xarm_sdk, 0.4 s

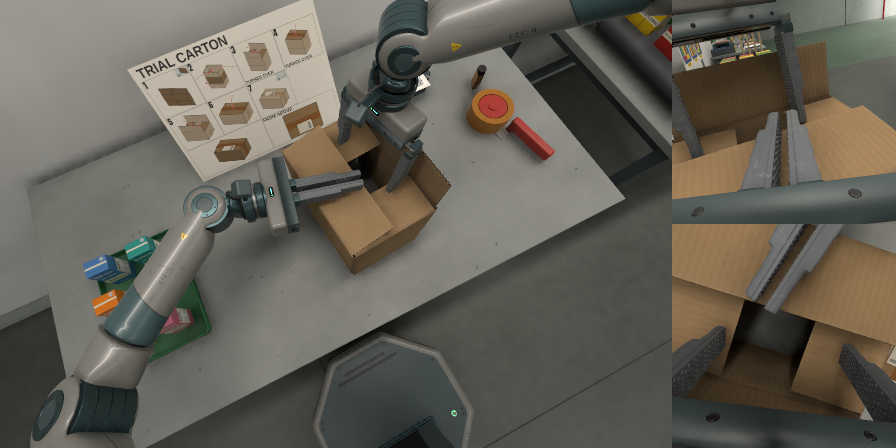R 602 -192 227, -4 17 -98, 97 23 0, 128. L 568 -145 249, -22 -97 -13, -97 23 -1, 8. Base. Camera 349 -12 807, 28 -11 -95, -47 -88 -4
right.set_servo_cartesian([602.3, -192.3, 226.6, 179.7, -10.1, 103.3])
right.set_gripper_position(850)
left.set_servo_cartesian([568.4, -144.8, 249.5, -175.4, -82.3, -107.7])
left.set_gripper_position(54)
base.move(0.0, 0.0, 0.0)

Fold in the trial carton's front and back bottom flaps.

right.set_servo_cartesian([602.5, -192.7, 223.8, 180.2, -10.0, 103.3])
left.set_servo_cartesian([564.2, -109.3, 233.3, -174.0, -88.0, -109.2])
left.set_gripper_position(60)
base.move(-0.1, 0.0, 0.0)
